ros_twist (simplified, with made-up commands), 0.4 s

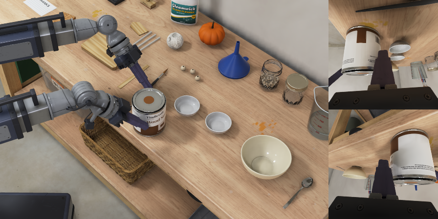R 614 49 91, 67 15 -73, -22 98 0, 0. L 623 209 91, 54 -42 -73, 61 79 0, 0. Camera 658 -902 1283, 1 65 -76, 100 0 2

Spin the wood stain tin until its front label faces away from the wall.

right_twist: {linear: {x: 0.060, y: 0.005, z: 0.001}, angular: {x: 0.01, y: 0.00, z: 0.72}}
right_gripper: {position: 0.000}
left_twist: {linear: {x: -0.050, y: -0.008, z: 0.000}, angular: {x: 0.00, y: 0.00, z: -0.13}}
left_gripper: {position: 0.000}
